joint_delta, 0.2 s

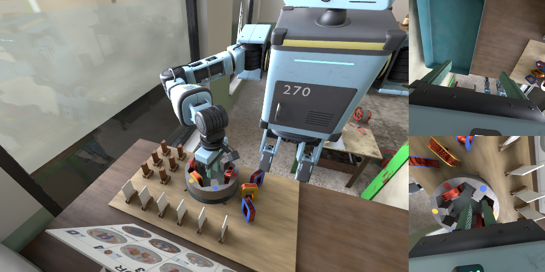R joints 87 51 -79 105 -99 92 -23, 454 -259 985, 0 0 -100, 97 -22 0, 25. L joints 116 45 -77 70 -88 115 -154, 530 371 1228, 0 0 -100, 0 -100 0, 110. Torso joints 499. Base. Camera 840 -101 1474, -71 -33 -63, -39 92 -5

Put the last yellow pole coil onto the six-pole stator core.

R520437475516501501430503 L503501501501501502501500 T499 B500500500
